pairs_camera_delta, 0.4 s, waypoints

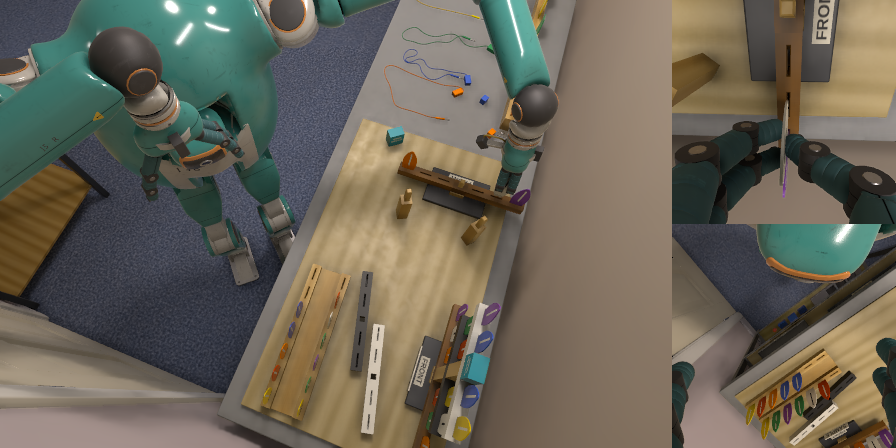R -225 -87 688, 1 37 93, 82 -54 21, 126, tips 0 -75 146, 12 74 147, -12 74 147. L 376 -90 955, 14 48 86, 42 -82 39, 0, tips 0 7 145, 12 -7 146, -12 -6 147. Base. Camera 985, -1 -37 -93

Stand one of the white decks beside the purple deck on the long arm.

R: position x=+0 y=+0 z=+0 | L: position x=+1 y=+4 z=+8 rotation rx=+0.3 ry=+0.7 rz=+0.6 thumb thumb_x=+0 thumb_y=-12 thumb_z=-5 index index_x=+0 index_y=+8 index_z=-4 middle middle_x=+0 middle_y=+10 middle_z=-5 | base forward=+0 left=+0 turn_left=+0.0
